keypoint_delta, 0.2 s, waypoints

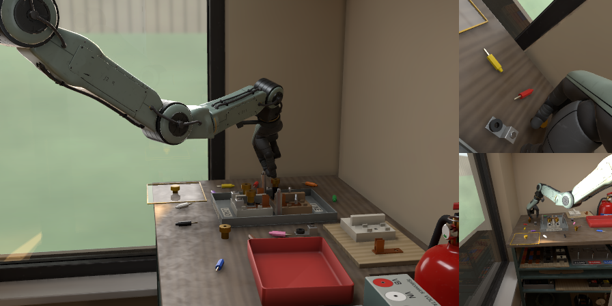R 122 430 1619, 26 96 -11, -19 17 97, 14, tips 19 33 149, 20 80 151, 8 52 88, -13 48 78. Base. Camera 500, 0 22 97, 100 0 0

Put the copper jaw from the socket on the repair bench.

R503465487491502500500499492t500500500i500499499m500500501r500500501 B500500500
